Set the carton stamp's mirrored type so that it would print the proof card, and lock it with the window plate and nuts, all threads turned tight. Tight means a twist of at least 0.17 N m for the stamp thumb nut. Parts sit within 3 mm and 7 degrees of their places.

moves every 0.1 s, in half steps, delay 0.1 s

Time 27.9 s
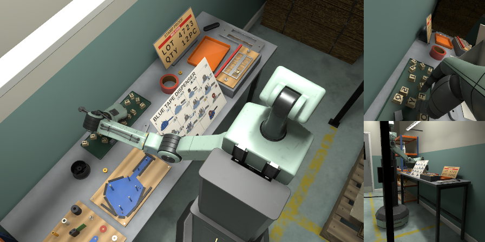C560 R413840455484597517569499572012t519535649i521577650m508553589r487549579e485791393

R502510500
hold
R500500500
hold
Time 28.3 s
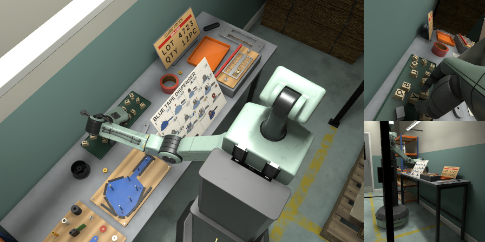C560 R413844455483597517569499572012t519535649i521577650m508553589r487549579e486792392

hold
R495506506
R491514513500502500500
R491518513
R493518509
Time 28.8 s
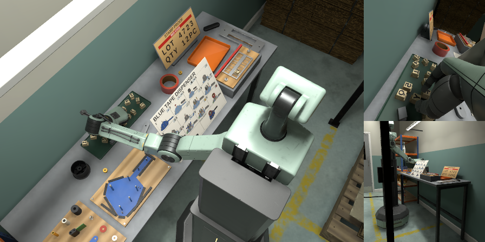C560 R412846456483597517569499572012t519535649i521577650m508553589r487549579e484789393

R495516506500500502500
R500514502t500502500i500499500
R500512500t500505500i500496500
R500510498t500506500
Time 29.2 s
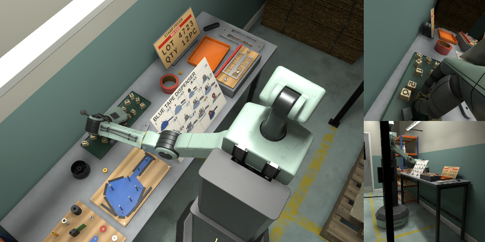C560 R411849458483597517570499572011t519535649i521577650m508553589r487549579e483787395

Rt500505500i501495500
Rt500501500i500498500
R500500500t500505498i501494498m500500498r500500499
Rt501510496i502490496m500499496r500500496
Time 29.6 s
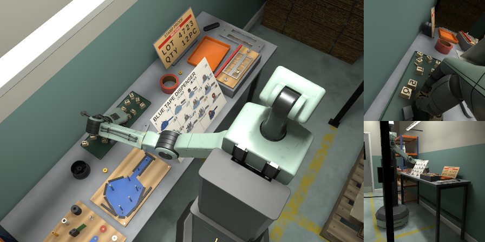C560 R411851458483597517570500572005t520539649i521574650m508553589r487549579e483787394

R500498500t501513496i502489496
R500478500m500500496r500500497
R502454500t501511497m500500496r500500497
R504422502m500500496r500500497
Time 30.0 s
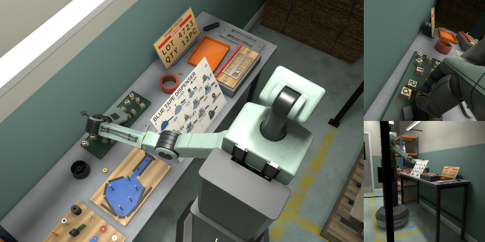C560 R411849458483597517570500572002t520541648i522572649m508552585r487549575e483787394

R508398503m500500496r500501497
R513384507500498500500m500500496r500501497
R525380515502496500500
R540388524504496500500m500501497r500501497
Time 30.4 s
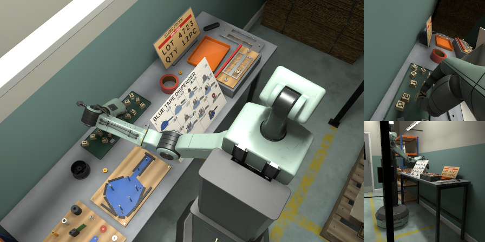C560 R412828459482597517569500572003t520541648i522572649m509553580r487550571e484788395

R553400532504494500500
R566420539506492501500
R581440549508492503500m500501499r500501499
R595460556508490503500
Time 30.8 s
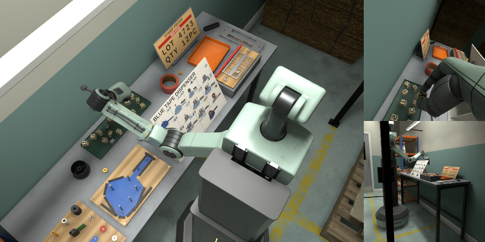C560 R423806465480596520565498576003t520541648i522572649m509554577r487551568e488792398

R604480561508488503500
R610496566508488505500
R609502570508490503500
R607502571506494501500
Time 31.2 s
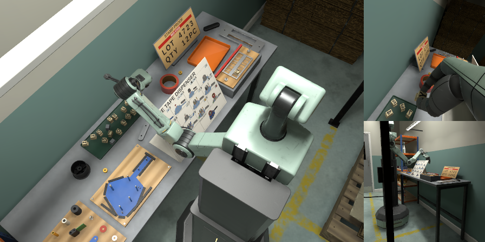C560 R445801479474594522558497581004t520541648i522572649m509554576r487552568e502803404

R605502575502498500500
R601502577
R598500579498502500500
R596498580496504498500
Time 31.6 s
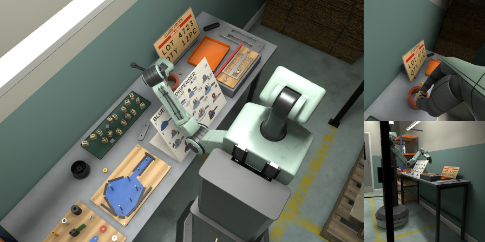C560 R465801493472593523556496583004t520541648i522572649m509554576r487552568e516809411

R596494584494506495500
R594494584494508495500
R594494584494510497500
R596494580494510497500t502511497i501490497
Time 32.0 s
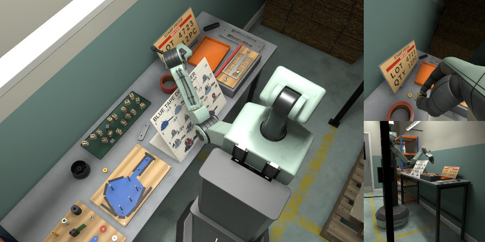C560 R486800512475595520558498581004t520541648i522572649m509554576r487552568e524806423

R601494573494508495500
R608494564494508495500
R613496554
R616498542498504498500
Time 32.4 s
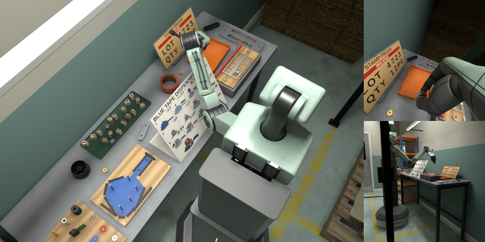C560 R511799531479596516564501577004t520541648i521572649m509554576r487552568e533800435

R621498531
R624498521500502496500
R626502509502500496500
R624508503
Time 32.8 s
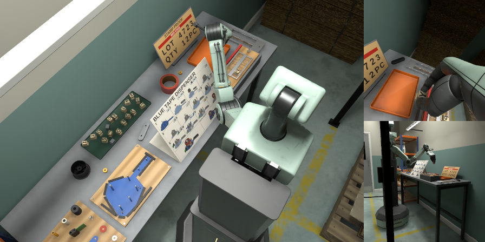C560 R538799538481597515565501576004t520541648i521572649m509554576r487552568e547800440

R623520499502498498500
R617538498504498496500
R603562497
R581584498
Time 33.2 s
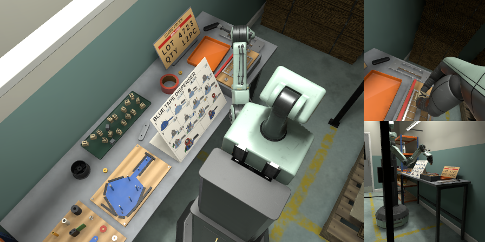C560 R562802539482597516564499577004t520541648i521572649m509554576r487552568e561804437

R550600499
R524596499
R508574499502500498500
R500546498
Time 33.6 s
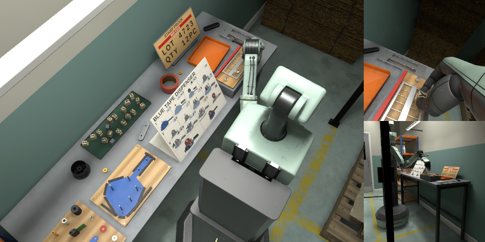C560 R578824539482597517564498577004t520541648i521572649m509554576r487552568e567812428

R498520500
hold
R500498500
hold
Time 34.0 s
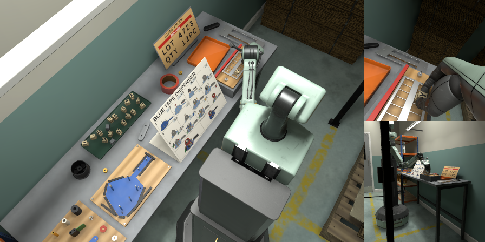C560 R578830539483597518564497577004t520541648i521572649m509554576r487552568e567814425

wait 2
R498500498
R498502498
hold
R500506500
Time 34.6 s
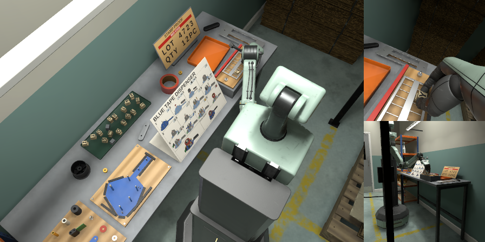C560 R578830539483597518564497577004t520541648i521572649m509554576r487552568e567814425

R500508500
R500510500
R500510500
R500508500
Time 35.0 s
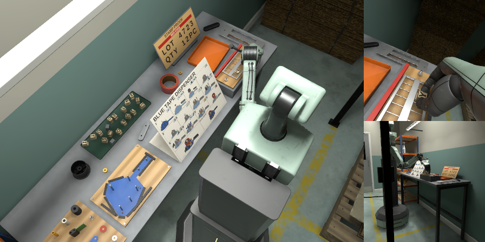C560 R578832539483597518564497577004t520541648i521572649m509554576r487552568e567814424

R500506500
hold
hold
hold
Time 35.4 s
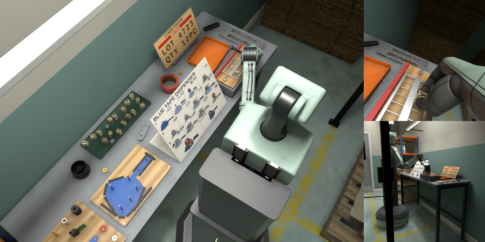C560 R578833539483597518564497577004t520541648i521572649m509554576r487552568e567815424

Rt501506499i501495499
Rt500499500i500499500
Ri500501500
hold
Rt500499500i500501500
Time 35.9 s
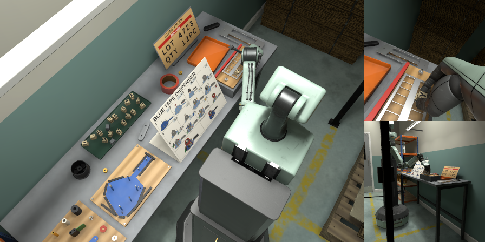C560 R578833539483597518564497577005t520539649i521573650m509554576r487552568e567815424

Ri500501500
hold
hold
R500496500t500498500m500500502r500499503
R500490500i500501500m500498508r500499506
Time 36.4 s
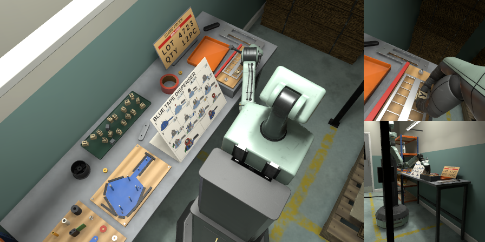C560 R578833539483597518564497577007t520538648i521575650m509554576r487552568e567815424

R500482500t500498500m500499505r500499506
R500476500i499501500m500497506r500499506
R500464500t500499500i499501500m499498505r500498505
R500450500t500499500r500498504
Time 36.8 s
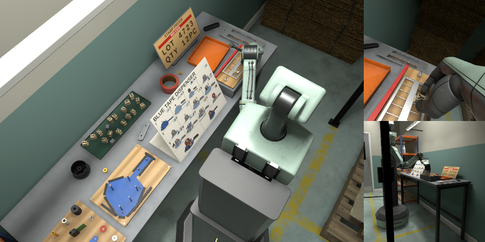C560 R578830539483597518564497577009t519536648i521576650m509552583r487550575e567814425

R496430500498498500500i500501500m500500503r500499503
R490404499m500501502
R482386498498494500500
R470382495496490498500m500501502
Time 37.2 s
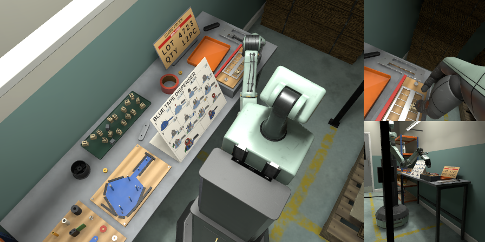C560 R577811538483597517563497578010t519535648i521578650m508551588r487548580e567809431

R452386493496486496500m500501502
R433394491496482496500m500501501
R413414489495476493500
R395438487493470491500
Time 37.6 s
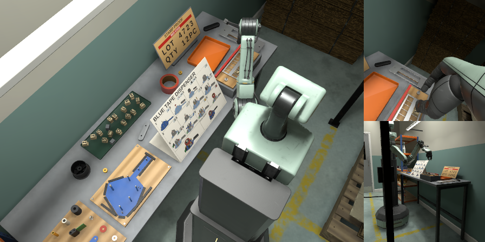C560 R567789537484598514555497584011t519535648i521578650m508552590r487548580e563798443

R381466486493468489500
R375492483495466487500
R375510481497464488500
R376518477497466490500
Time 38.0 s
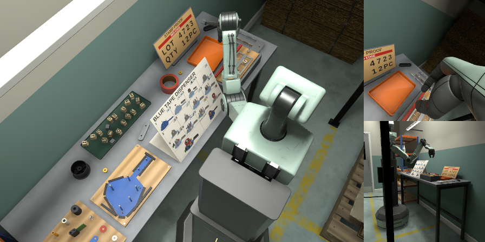C560 R542781533490599507533497594011t519535648i521578650m508552589r487548580e550793446

R378522473497466490500
R379524469499464490500
R381524464499464490500
R382524458499464488500
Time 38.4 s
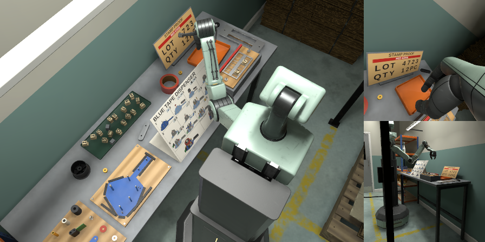C560 R512786526499600504503496600011t519535648i521578650m508552589r487548580e537795441

R384524454501466488500
R387526448503466488500
R389524444503464490500
R390524440503464490500
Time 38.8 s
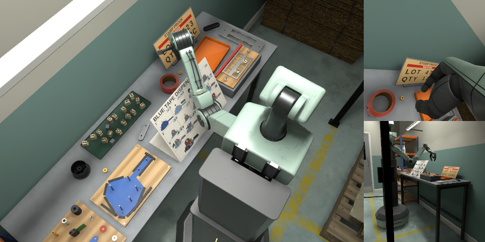C560 R489791516507600505479496598011t519535648i521578650m508552589r487548580e525797433

R392524438505464490500
R394524435505464490500
R397524431505466490500
R399526427507466491500
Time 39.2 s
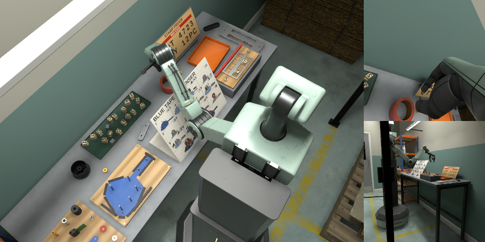C560 R463797501514598513450496586011t519535648i521578650m508552589r487548580e516800424

R402524421509464491500
R406524418509464493500
R410524416509466493500
R413526412509466493500
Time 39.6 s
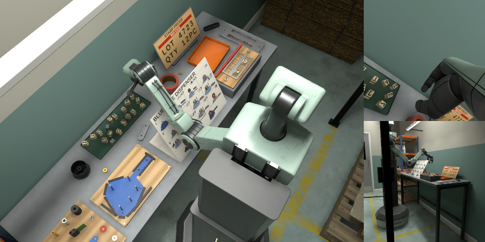C560 R444802486517596522431495572011t519535648i521578650m508552589r487548580e508803412

R415526409509466495500
R419530407509466495500
R423540410509468495500
R425552414508468497500
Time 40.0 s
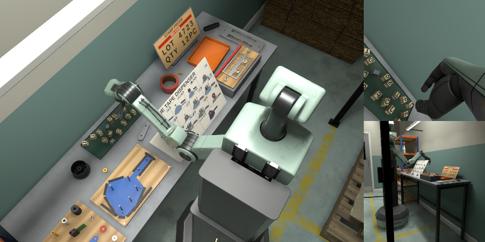C560 R422809463514593535413495548011t519535648i521578650m508552589r487548580e504806401

R432568423508470499500
R441582432508474499500
R453594445506480499500
R468604462504486500500
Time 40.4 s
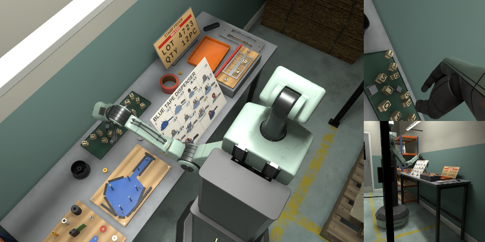C560 R408825447509590543404496529011t519535648i521578650m508552589r487548580e504810390

R482594478502492502500
R495572491
R500544500500498502500
hold
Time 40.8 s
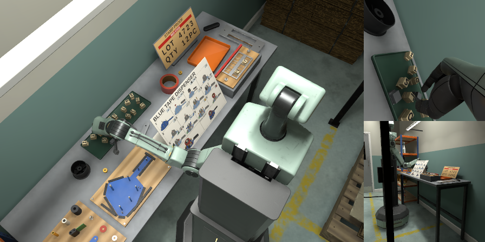C560 R404843443507589545403496524011t519535648i521578650m508552589r487548580e508814386

hold
R502500500
hold
R500504500
R500512502500502500500
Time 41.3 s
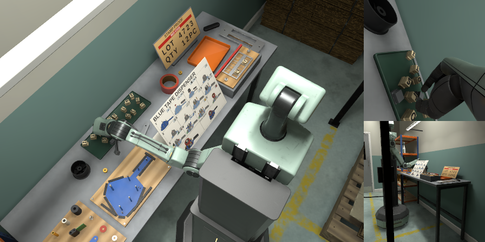C560 R404844443506589545403495523011t519535648i521578650m508552589r487548580e509815386

R500518502
R500520500
R500520500500502502500
R500516500
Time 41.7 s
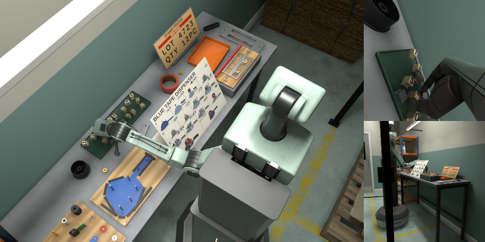C560 R404848443507589545403495524011t519535648i521578650m508552589r487548580e509815386

R500514500500500500500t500503500i500497500
R500510500t500504500i500496500
R500506500t500504500i500496500
Rt500504500i501495500
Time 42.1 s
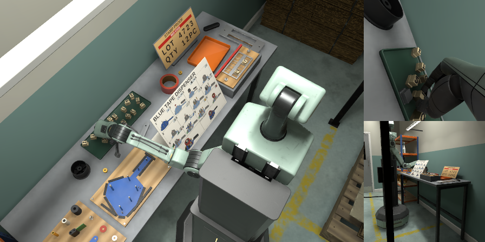C560 R404851443507589545403495525007t519538648i521575650m508552589r487548580e510816385

Rt500504500
Rt501503499i501496499m500500499r500500499
Rt501508497i501492497m500500496r500500497
R502488500t501511496i501488496r500500496
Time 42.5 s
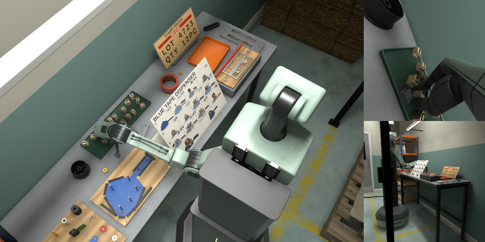C560 R404851443506589545403495525004t519540649i521573651m508552589r487548580e510816385

R502462500i501489496m500500496r500500496
R508430505500502500500t501512497m500500496r500500497
R521406514500508500500m500500496r500500497
R540398526500514500500i502489497m500500496r500500497
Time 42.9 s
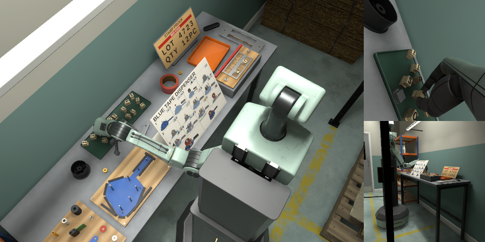C560 R405843443506589545403494525003t520540648i521572650m508553584r487548575e509815386

R558400540500520500500m500500496r500501497
R573410550500526498500m500500496r500501497
R583420555500530498500
R588430559500532498500t501511497m500501497r500501497
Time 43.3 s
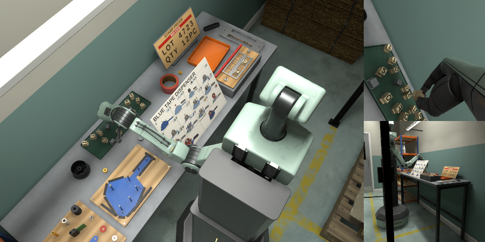C560 R417822451512589544408493538003t520541648i522572650m508553579r487549571e508813390

R592436562498532498500
R594440564498532498500
R596444566500534498500r500502499
R598450566500536498500
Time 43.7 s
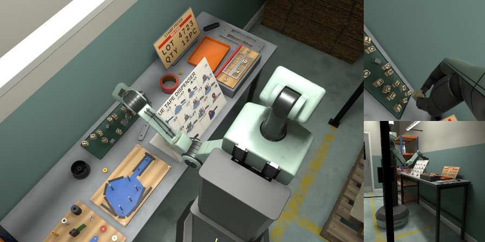C560 R437807465521589539419494559003t520541648i522572650m508554576r487550568e509811396

R600452567500536498500
R600454567500536498500
R602456567500536498500
R601458569500534498500
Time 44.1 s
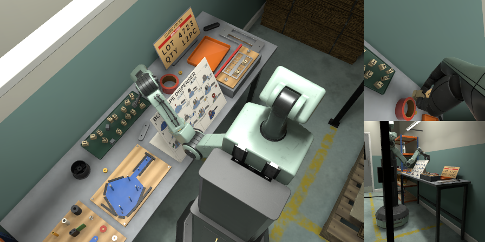C560 R456798477529590533435493575003t520541648i522572650m508554576r487552567e510808405

R601458569500534498500
R603462569502536498500
R603464569502536498500
R603466571500536498500
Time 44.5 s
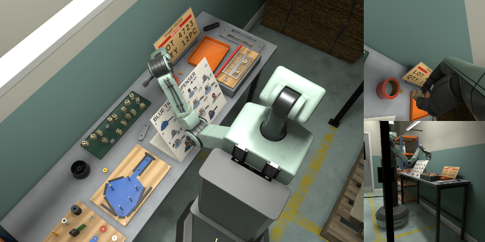C560 R482788494538590523460493591003t520541648i522572650m508554576r487552567e513804417

R603468571500536498500
R605472571500536498500
R605476571502536498500
R607480571502536498500
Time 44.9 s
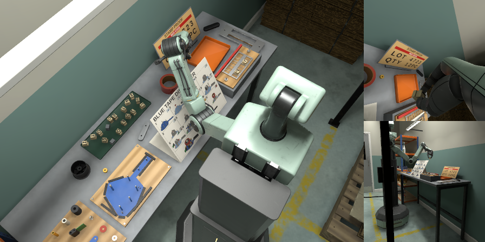C560 R501781507543589513483494598003t520541648i522572650m508554576r487552567e518797430

R607486569502534498500
R607492571502536498500
R607498571502536500500
R607508571502536500500
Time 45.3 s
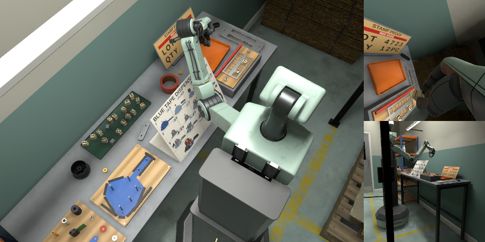C560 R528778525545589499514494599003t520541648i522572650m508554576r487552567e527789442

R607520571502534498500
R603534569502532498500
R600550567502532498500
R588568559502528498500
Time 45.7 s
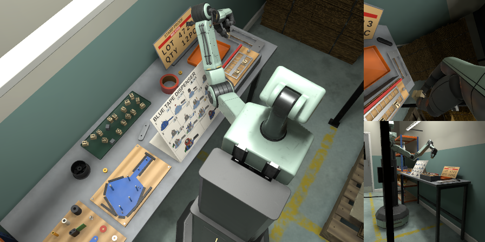C560 R551782540544589487540494592003t520541648i522572650m508554576r487552567e538781451

R577586550502524500500
R562602541504520500500
R547616531504514498500
R530620521504508498500
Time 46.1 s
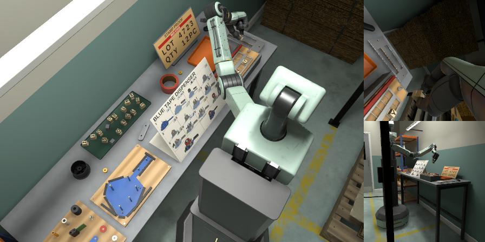C560 R567797550541589479556494583003t520541648i522572650m508554576r487552567e546776456

R517618512502504500500
R505600507502502500500t502511497
R500576502
R496548500
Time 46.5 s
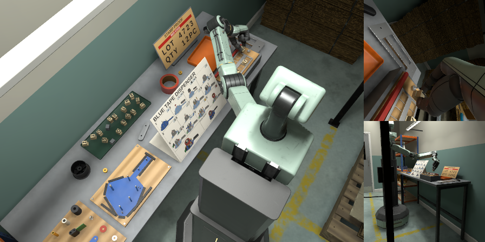C560 R574822554540589476562494579003t520541648i522572650m508554576r487552567e549776457

hold
R498504500
hold
hold
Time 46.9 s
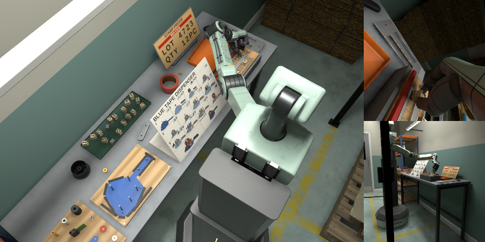C560 R573830554540589477562493578003t520541648i522572650m508554576r487552567e549777456

hold
R500502500
R500504500
R500506500
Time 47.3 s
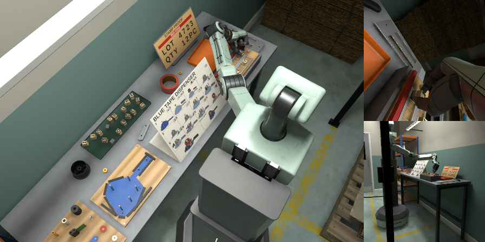C560 R573831554540589477561493579003t520541648i522572650m508554576r487552567e549777456

R500506500
R500508498
R500508498
R500508500
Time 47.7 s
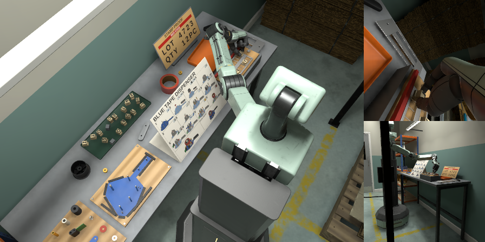C560 R573832554540589477561493579003t520541648i522572650m508554576r487552567e549777456

R500506500
hold
hold
Rt502508497i501491497
Rt500503499i500497499
